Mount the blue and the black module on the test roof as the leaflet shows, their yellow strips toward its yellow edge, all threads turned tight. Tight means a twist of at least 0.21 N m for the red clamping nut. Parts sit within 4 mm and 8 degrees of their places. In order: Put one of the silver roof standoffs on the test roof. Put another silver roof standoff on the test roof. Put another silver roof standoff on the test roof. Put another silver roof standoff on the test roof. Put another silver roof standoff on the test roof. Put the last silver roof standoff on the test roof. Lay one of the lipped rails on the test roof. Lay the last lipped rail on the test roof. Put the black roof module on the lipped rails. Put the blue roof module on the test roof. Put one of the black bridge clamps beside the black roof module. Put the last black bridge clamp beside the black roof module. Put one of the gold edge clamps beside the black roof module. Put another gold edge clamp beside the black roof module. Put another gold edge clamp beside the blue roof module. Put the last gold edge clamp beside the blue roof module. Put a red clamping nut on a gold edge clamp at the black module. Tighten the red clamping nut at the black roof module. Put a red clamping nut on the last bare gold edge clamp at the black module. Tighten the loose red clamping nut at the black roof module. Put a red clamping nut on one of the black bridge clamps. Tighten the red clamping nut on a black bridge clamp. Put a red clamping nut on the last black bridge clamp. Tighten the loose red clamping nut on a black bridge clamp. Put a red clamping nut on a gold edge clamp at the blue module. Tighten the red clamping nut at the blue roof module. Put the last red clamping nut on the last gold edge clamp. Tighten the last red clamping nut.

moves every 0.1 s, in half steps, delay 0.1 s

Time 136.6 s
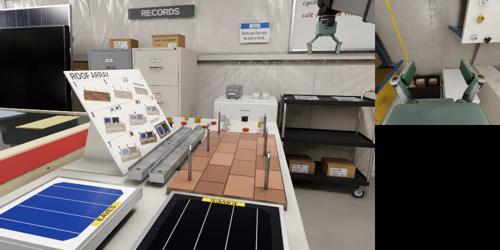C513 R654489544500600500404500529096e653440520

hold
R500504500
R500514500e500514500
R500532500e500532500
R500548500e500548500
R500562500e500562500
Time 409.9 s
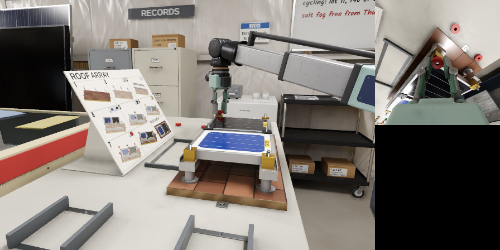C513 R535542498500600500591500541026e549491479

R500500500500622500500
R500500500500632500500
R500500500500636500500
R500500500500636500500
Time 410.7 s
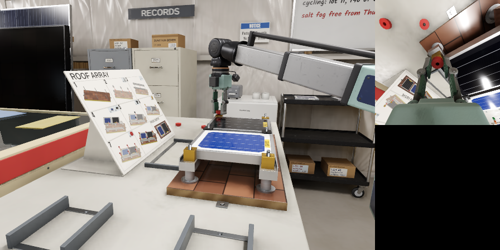C513 R535542498500600500560500420026e549491479

R500500500500638500500
R500500500500638500500
R500500500500636500500
R500500500500636500500
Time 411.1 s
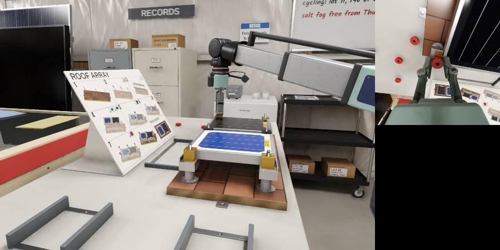C513 R535542498500600500486500401026e549491479

R500500500500636500500
R500498500500636500500
R500498500500636500500
R500498500500636500500
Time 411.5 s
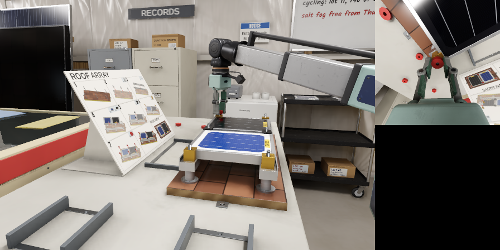C513 R535543498500600500420500439026e549491479

R500498500500638500500
R500498500500638500500
R500498500500638500500
R500498500500636500500
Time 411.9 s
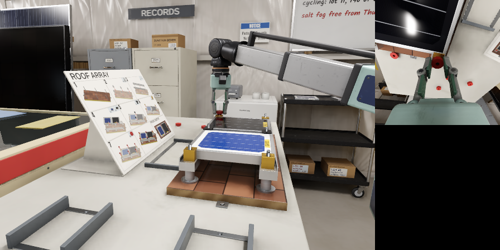C513 R535543498500600500401500513026e549491478

R500498500500636500500
R500498500500636500500
R498498499500636500500
R498498499500638500500
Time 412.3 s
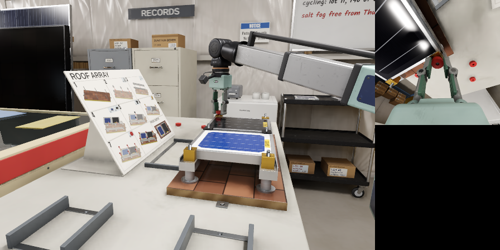C513 R535543498500600500439500579026e549491478

R498498499500638500500
R500498500500638500500
R500498500500636500500
R500498500500628500510
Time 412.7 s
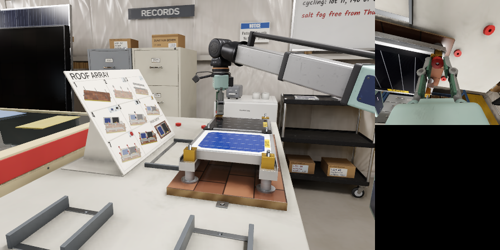C513 R535543498500600500513500599026e549491478

R500498500500592500507
R500498500500552500500
hold
hold
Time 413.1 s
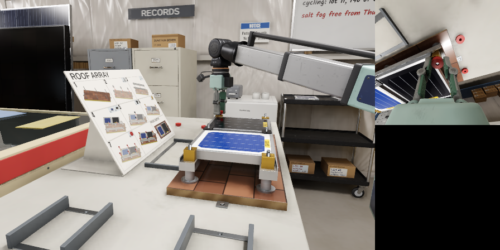C513 R535543498500600500565500576026e549491479

hold
hold
hold
R500500500500492500500
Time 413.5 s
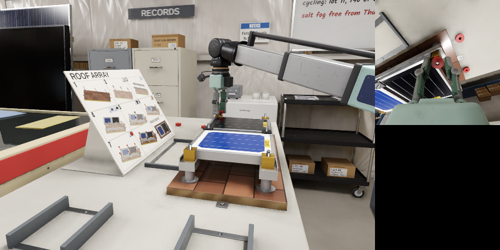C513 R535542498500600500567500574033e549491479

R500500500500456500500
R500500500500416500500
R500500500500384500500
R500500500500370500500
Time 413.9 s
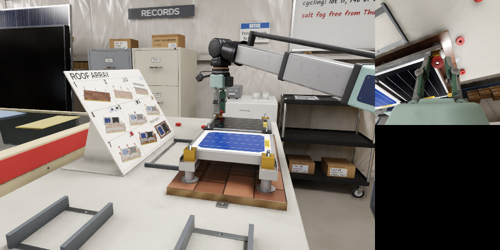C513 R535542498500600500551500586033e549491479

R500500500500364500500
R500500500500364500500
R500500500500364500500
R500500500500364500500
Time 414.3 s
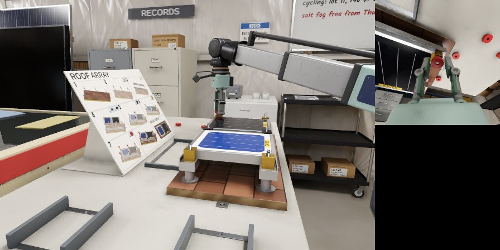C513 R535542498500600500478500598033e549491478

R500500500500364500500
R500500500500362500500
R500500500500362500500
R500500500500364500500
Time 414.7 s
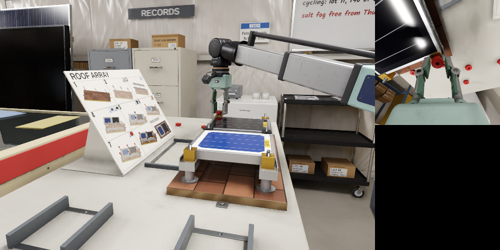C513 R535542498500600500416500554033e549491478

R500500500500364500500
R500500500500364500500
R500500500500364500500
R500500500500364500500
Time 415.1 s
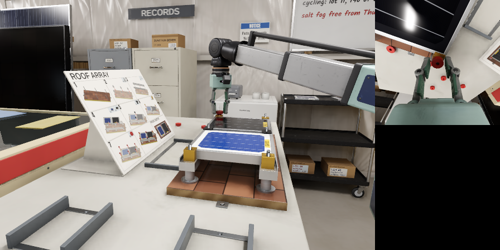C513 R535542498500600500402500479033e549491478

R500500500500364500500
R500500500500362500500
R500500500501362498500
R500500500501364498500
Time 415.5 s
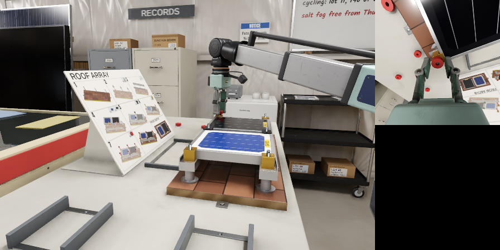C513 R535542498499600500445500416033e549491479

R500500500500364500500
R500500500500364500500
R500500500500364500500
R500500500500364500500
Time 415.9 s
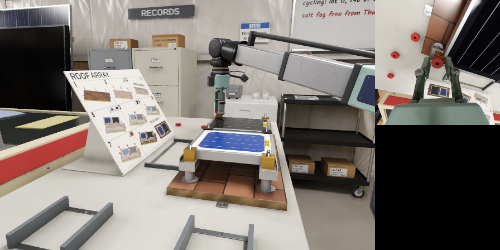C513 R535542498500600500520500402033e549491479

R500500500500364500500
R500500500500362500500
R500500500500362500500
R500500500500362500500
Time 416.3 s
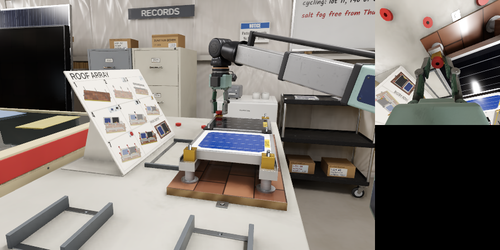C513 R535542498500600500583500445033e549491479

R500500500500364500500
R500500500500372500500
R500500500500408500500
R500500500500448500500
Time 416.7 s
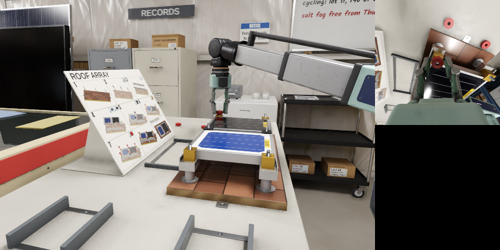C513 R535542498500600500598500519033e549491479

hold
R500500500500494500487
hold
hold
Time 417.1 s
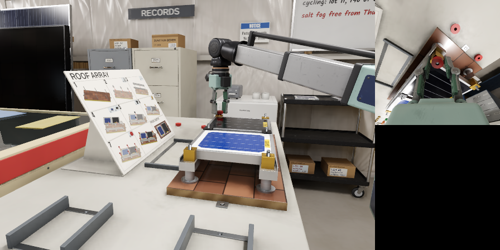C513 R535542498500600500591500541033e549491479

hold
hold
hold
R500500500500544500492
R500500500500588500500
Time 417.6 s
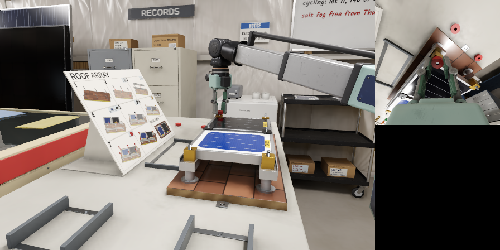C513 R535542498500600500591500541026e549491479

R500500500500620500500
R500500500500632500500
R500500500500636500500
R500500500500636500500
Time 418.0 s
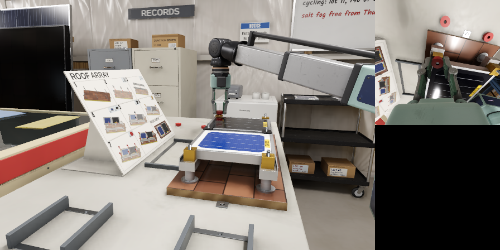C513 R535542498500600500599500485026e549491479

R500500500500636500500
R500500500500636500500
R500500500500638500500
R500500500500638500500
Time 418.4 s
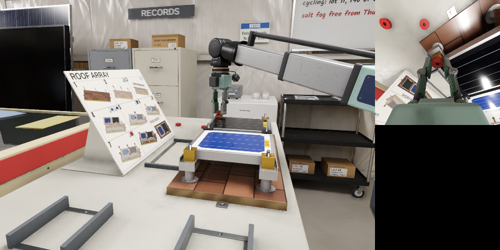C513 R535542498500600500560500420026e549491479

R500500500500636500500
R500500500500636500500
R500500500500636500500
R500500500500638500500
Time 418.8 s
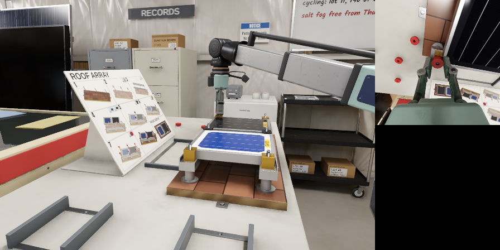C513 R535542498500600500486500401026e549491479

R500500500501638498500
R500500500500636500500
R500500500500636500500
R500500500500636500500
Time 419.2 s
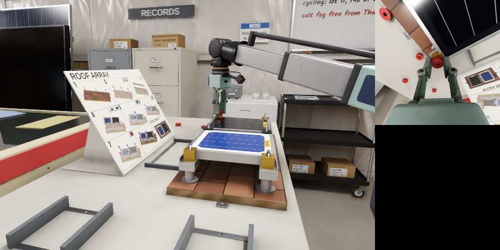C513 R535542498500600500420500440026e549491479

R500500500500638500500
R500498500500638500500
R500498500500636500500
R500498500500636500500
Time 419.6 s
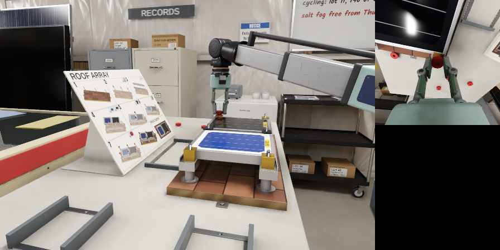C513 R535543498500600500401500513026e549491478

R500498500500636500500
R500498500500638500500
R500498500500638500500
R500498500500636500500
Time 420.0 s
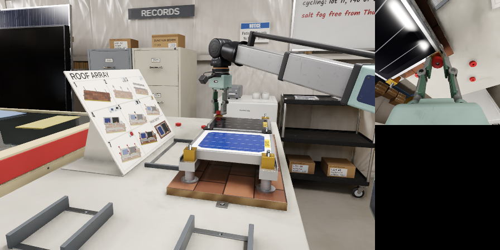C513 R535543498500600500439500579026e549491478

R500498500500636500500
R500498500500636500500
R500498500500638500500
R500498500500630500510
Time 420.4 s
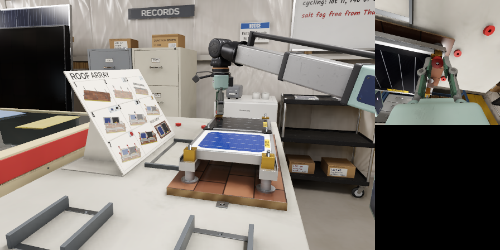C513 R535543498500600500512500599026e549491478

R500498500500594500508
hold
hold
R500500500500498500500
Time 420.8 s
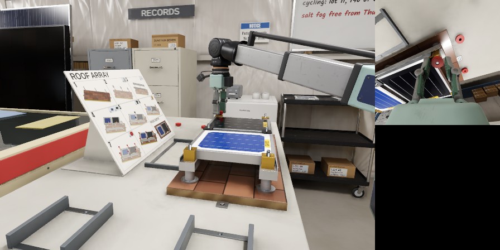C513 R535542498500600500565500576034e549491479

R500500500500454500500
R500500500500410500500
R500500500500374500500
R500500500500360500500
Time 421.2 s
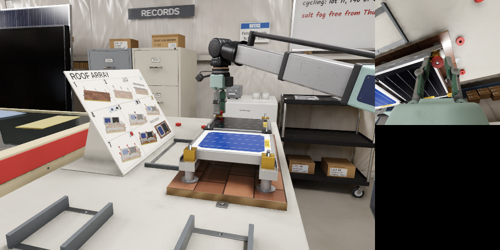C513 R535542498500600500550500587034e549491479

R500500500500356500500
R500500500500354500500
R500500500500354500500
R500500500500354500500
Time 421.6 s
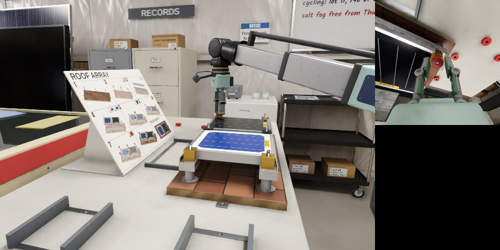C513 R535542498500600500472500596034e549491479

R500500500500354500500
R500500500500354500500
R500500500500354500500
R500500500500354500500
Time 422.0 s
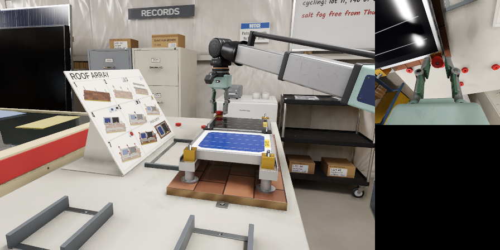C513 R535542498500600500410500543034e549491478

R500500500500354500500
R500500500500352500500
R500500500500352500500
R500500500500354500500
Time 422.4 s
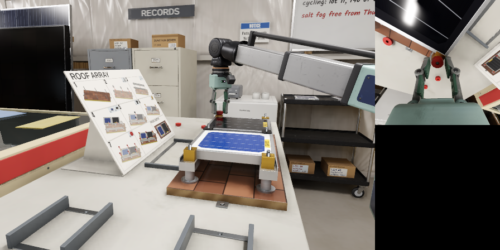C513 R535542498500600500407500462034e549491478

R500500500500354500500
R500500500501354498500
R500500500501354498500
R500500500500362500500
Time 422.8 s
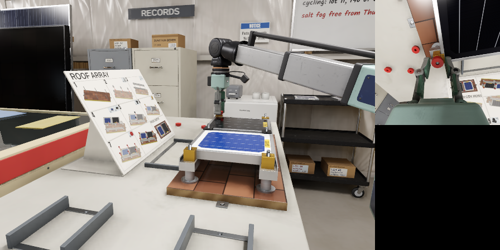C513 R535542498500600500466500406034e549491479

R500500500500400500500
R500500500500444500500
hold
R500500500500494500486
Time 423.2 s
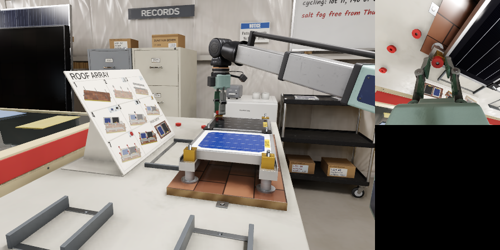C513 R535542498500600500528500404034e549491479

hold
hold
hold
hold
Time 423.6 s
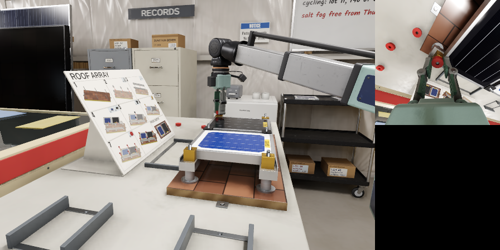C513 R535542498500600500531500405025e549491479

R500500500500500500493
R500500500500500500504
hold
hold
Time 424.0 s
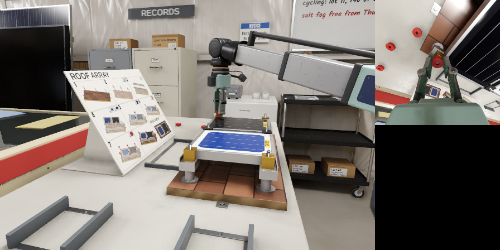C513 R535542498500600500531500405025e549491479

hold
hold
R500500500500546500500
R500500500500594500500
R500500500500630500500
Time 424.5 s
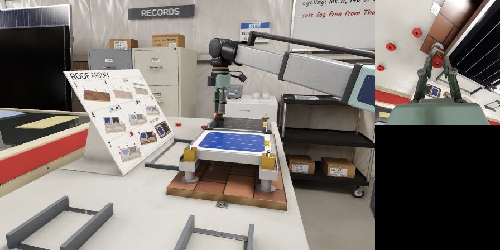C513 R535542498500600500526500403025e549491479

R500500500500640500500
R500500500500644500500
R500500500500644500500
R500500500500646500500
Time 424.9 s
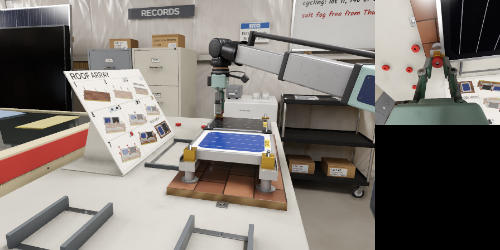C513 R535542498500600500452500412025e549491478

R500500500500646500500
R500500500500646500500
R500500500500646500500
R500500500500646500500
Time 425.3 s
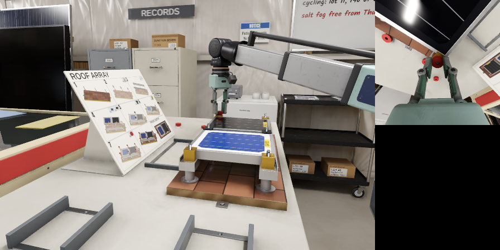C513 R535542498500600500403500476025e549491478

R500500500500646500500
R500500500500648500500
R500500500500648500490
R500500500500648500490
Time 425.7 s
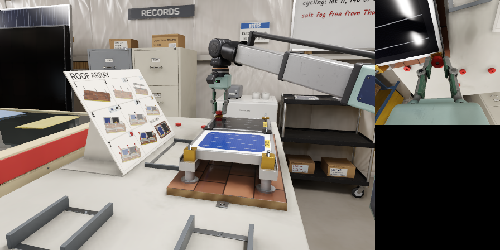C513 R535542498500600500416500555028e549491478

R500500500500640500490
R500500500500602500500
R500500500500558500490
R500500500500524500490
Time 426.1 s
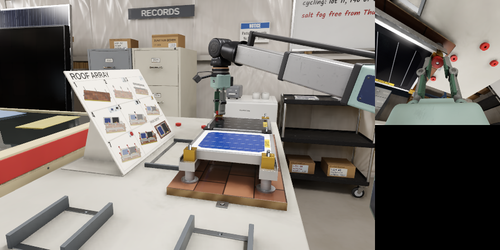C513 R535542498500600500478500598027e549491479

hold
hold
hold
hold
hold
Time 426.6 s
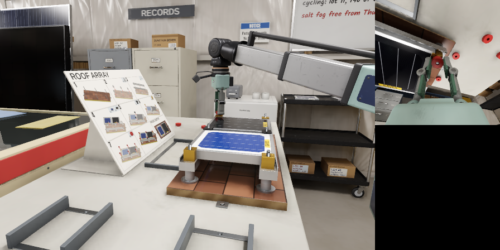C513 R535542498500600500488500599027e549491479

R500500500500502500517
hold
hold
hold
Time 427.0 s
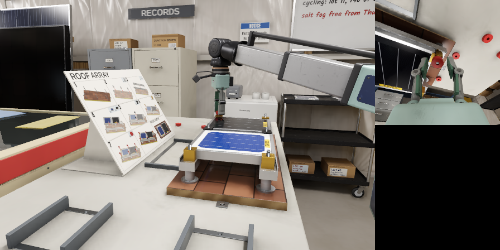C513 R535542498500600500488500599044e549491479

R499490502
R498474508
R492466529
R484470562
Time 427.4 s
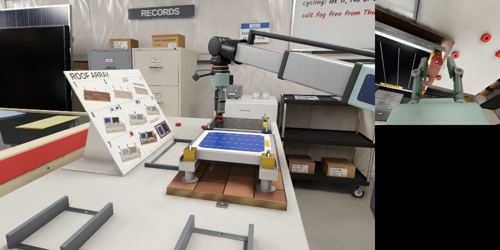C513 R535540499500600500489500599044e549490479

R476488591
R472512611
R470538615
R469560612
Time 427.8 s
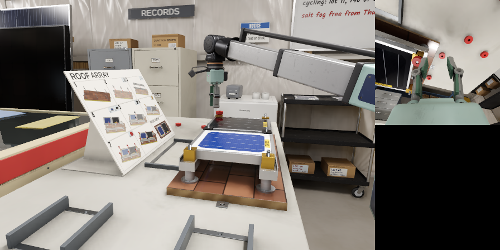C513 R531539514500600500489500599044e545487491

R472574607
R474578599
R478570586
R483552563
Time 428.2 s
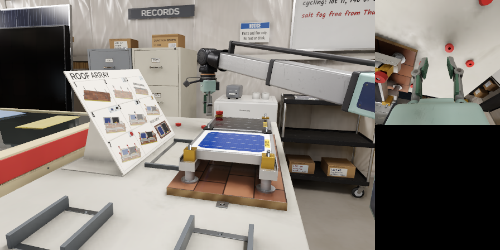C513 R526550531500600499489501599044e540496509

R489532539
R494516520
R497508510
hold
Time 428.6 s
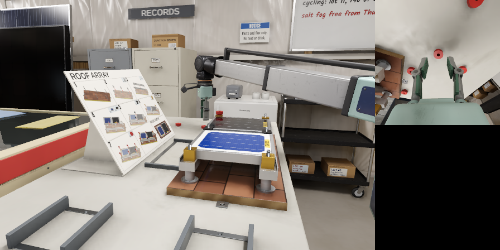C513 R524556538500600500489500599044e537502517

hold
hold
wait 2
R500510500
R500522500
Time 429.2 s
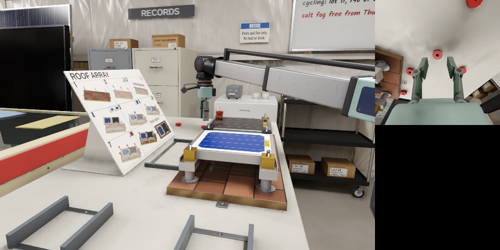C513 R524556538500600500489500599044e537503517

R500540500
R500550500
R500548500
R500536500
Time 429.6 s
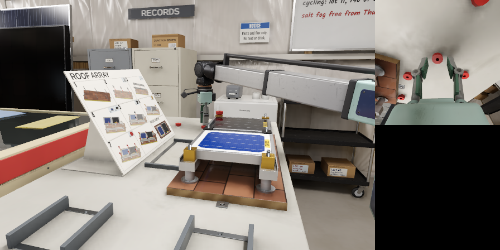C513 R524563538500600500489500599044e537507517

R500522500
hold
hold
R500500500500500500472
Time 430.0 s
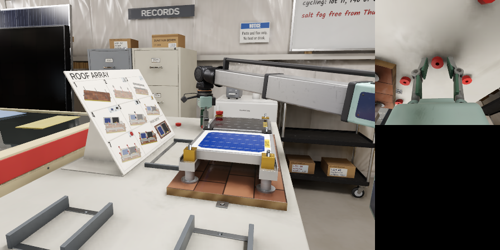C513 R524566538500600500489500599044e537512517

hold
hold
hold
hold
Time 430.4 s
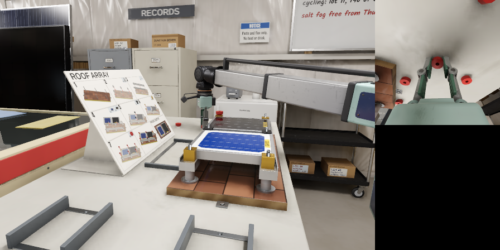C513 R524566538500600500489500599025e537512517

hold
R500476500
R501452498500496500500
R505426494500484500500
R514414487500464500500
